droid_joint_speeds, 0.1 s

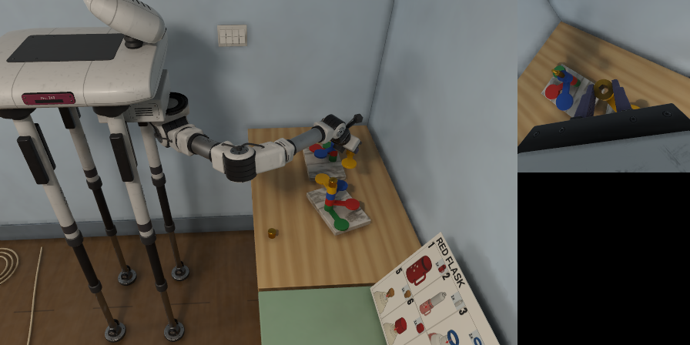R joints 56 100 -93 94 -76 46 -6, 886 17 195, 49 44 -75, 67 -74 0, 30. Torso joints 588. Base. Camera 466 -1173 1124, 5 75 -65, 100 -6 0

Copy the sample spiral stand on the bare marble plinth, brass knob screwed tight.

[-0.25, -0.18, 0.15, -0.04, 0.21, 0.16, -0.54, 1.00, 0.000, 0.000, 0.000, 0.00]
